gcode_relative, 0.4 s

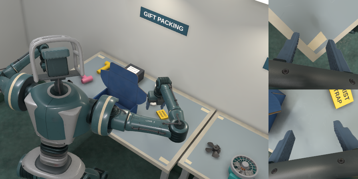R 377 -386 134, 14 12 -98, 45 -89 -4, 74. L 458 284 85, 0 -24 -97, -96 -28 6, 52. Base. Camera -875 -527 1312, 74 16 -65, 28 -96 9

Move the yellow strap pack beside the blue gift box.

T1 G91 G1 X58.5 Y-38.0 Z-52.7 A-0.2 B-2.5 C8.5 S74.0
T2 G91 G1 X57.0 Y-46.7 Z-12.6 A-0.3 B-1.7 C-15.6 S51.7
